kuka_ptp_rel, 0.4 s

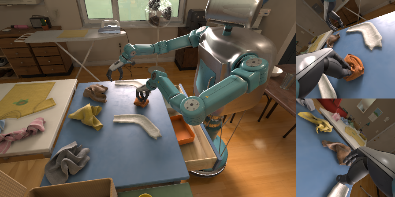R joints 69 32 -51 77 43 -63 24, 682 -221 199, 8 2 -100, 98 17 9, 45, tips 15 17 124, 21 77 125, 4 77 125. L joints 77 20 -82 100 42 -69 50, 513 -16 158, -2 1 -100, -84 53 3, 0, tips 14 -38 125, 22 -49 125, 4 -50 126. Torso joints 250. Base. Camera 604 742 785, -12 -77 -63, -99 15 1

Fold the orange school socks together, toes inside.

R: GRIP(44.8)
L: PTP_REL {A1 -0.06, A2 0.24, A3 -0.01, A4 0.42, A5 -0.09, A6 -0.11, A7 0.15}
L: GRIP(22.3)
L: SET_thumb({thumb_x -4.8, thumb_y 49.2, thumb_z 18.8})
L: SET_index({index_x 3.1, index_y -40.8, index_z 11.3})
L: SET_middle({middle_x -0.9, middle_y -28.1, middle_z 6.0})
